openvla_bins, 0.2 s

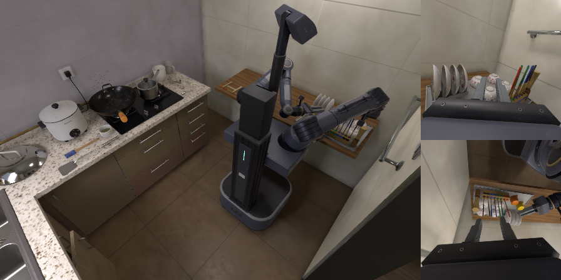R 734 -115 1100, 30 24 92, -87 -33 37, 40. L 690 -192 1387, 100 -7 6, 9 63 -77, 22. Base. Camera 1782, -3 -70 -72

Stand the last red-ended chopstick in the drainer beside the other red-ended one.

128 128 128 128 128 128 93 125 96 151 111 110 115 50 128 128 128
